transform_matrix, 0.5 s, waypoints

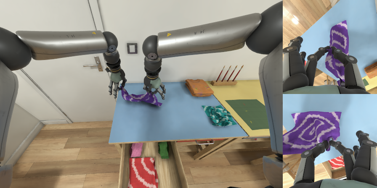R 575 -80 1010, 23 -8 -97, -32 -95 0, 0, tips 0 -13 145, 23 76 146, 0 5 147, -23 76 146. L 640 121 1000, 14 -5 -99, 76 -64 14, 0, tips 0 9 145, 23 -78 145, 0 -5 148, -23 -78 145. Base. Camera 139 -2 1412, 72 -2 -69, -3 -100 0
right matrix: 0.920 -0.315 0.234 0.575 -0.304 -0.949 -0.082 -0.080 0.248 0.005 -0.969 1.010; gripper: 0.000; thumb: 0.000 -0.013 0.145; index: 0.023 0.076 0.146; middle: 0.000 0.005 0.147; ring: -0.023 0.076 0.146
left matrix: 0.638 0.756 0.142 0.640 0.768 -0.639 -0.048 0.121 0.055 0.140 -0.989 1.000; gripper: 0.000; thumb: 0.000 0.009 0.145; index: 0.023 -0.078 0.145; middle: 0.000 -0.005 0.148; ring: -0.023 -0.078 0.145
base: 0.000 0.000 0.000

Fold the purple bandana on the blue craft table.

right matrix: 0.901 -0.386 0.199 0.521 -0.375 -0.922 -0.092 -0.075 0.219 0.008 -0.976 1.061; thumb: 0.000 0.003 0.138; index: 0.023 0.078 0.146; middle: 0.000 -0.018 0.134; ring: -0.023 0.078 0.145
left matrix: 0.637 0.755 0.156 0.600 0.767 -0.640 -0.040 0.126 0.069 0.145 -0.987 1.051; thumb: 0.000 -0.022 0.125; middle: 0.000 0.042 0.109
